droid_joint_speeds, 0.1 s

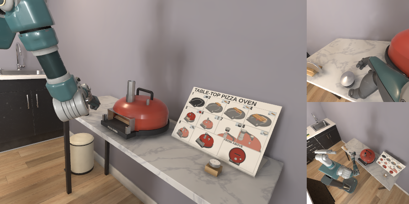R joints 18 9 -43 82 -4 -41 84, 569 91 924, 21 61 -77, 95 -32 0, 71, tips 15 4 125, 24 90 125, 7 91 125, -10 40 66, -22 39 60. Torso joints 906. Base. Camera -251 -688 1284, 89 37 -26, 40 -91 9

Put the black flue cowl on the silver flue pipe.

[0.03, -0.17, -0.01, -0.35, -0.20, 0.27, 0.03, 0.25, 0.000, 0.000, 0.000, 0.000, 0.000, 0.000, 0.000, 0.000, 0.000, 0.000, 0.000, 0.000, 0.000, 0.000, 0.000, 0.000, 0.000, 0.000, 0.00]
